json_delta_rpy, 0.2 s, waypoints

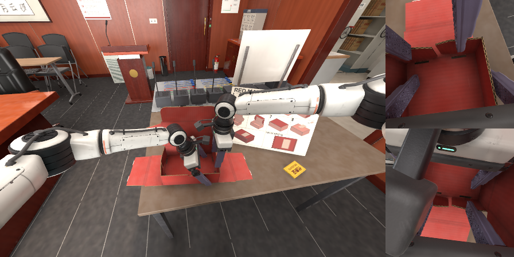R 475 -131 83, 0 0 -100, 100 -1 0, 68. L 461 -88 18, 1 -46 -89, -100 2 -2, 128. Base. Head -4 42. Camera 150 -5 552, 74 -5 -67, -7 -100 0

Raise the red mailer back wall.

{"right": {"position": {"x": -0.3, "y": -2.3, "z": -14.7}, "rotation": {"roll": 0.0, "pitch": 0.4, "yaw": 0.0}, "grip": 0.54}, "left": {"position": {"x": -2.7, "y": 19.3, "z": 19.8}, "rotation": {"roll": 0.5, "pitch": 2.0, "yaw": 0.0}}, "base": {"forward": 0.0, "left": 0.3, "turn_left": 0.1}}
